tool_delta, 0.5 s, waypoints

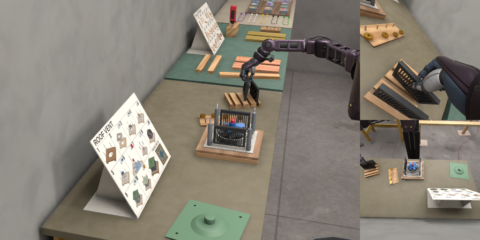R 356 829 2234, 0 100 0, -99 0 -14, 4, tips 13 31 105, 14 48 104, 1 46 103, -8 34 56, -17 33 50. Base. Camera 951, 1 43 90, 100 -2 0

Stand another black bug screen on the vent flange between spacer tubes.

R594554440501500509496t503525489i502487495m504489496r500500499l500500500 B500500500
